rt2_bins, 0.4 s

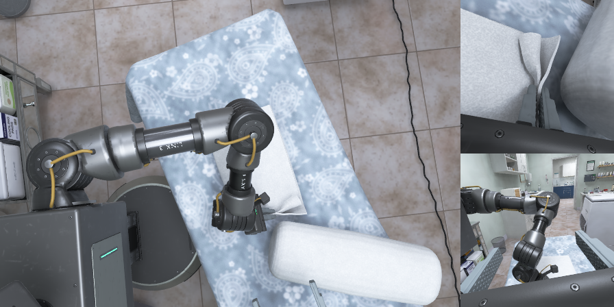R 479 -47 1176, -23 97 -7, 96 24 14, 110. L 513 82 811, 66 -15 -73, 9 -96 28, 6. Camera 393 186 1872, 1 9 -100, 99 -11 0

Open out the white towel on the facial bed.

0 128 128 128 128 128 128 0 128 128 128 129 128 128 189
